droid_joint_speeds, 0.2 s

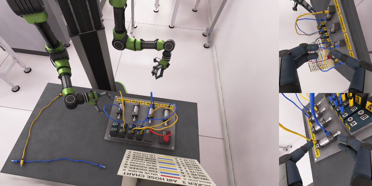R joints 2 -12 97 78 -95 38, 427 -24 129, 41 70 -59, 60 -69 -40, 59, tips 0 -39 139, 12 37 140, -12 38 140. L joints 55 -10 112 31 -102 -114, 373 331 183, 50 -78 -38, 1 44 -90, 31, tips 0 24 129, 12 -24 130, -12 -24 130. Torso joints 751. Base. Camera 925 -40 1073, -46 22 -86, 39 92 2

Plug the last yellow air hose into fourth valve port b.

[0.00, 0.00, 0.00, 0.00, 0.00, 0.00, 0.47, 0.000, -0.007, 0.003, 0.000, 0.010, 0.004, 0.000, 0.007, 0.004, 0.00, 0.00, 0.00, 0.00, 0.00, 0.00, 0.75, 0.000, 0.000, 0.000, 0.000, 0.000, 0.000, 0.000, 0.000, 0.000, 0.000, 0.000, 0.000, 0.00]
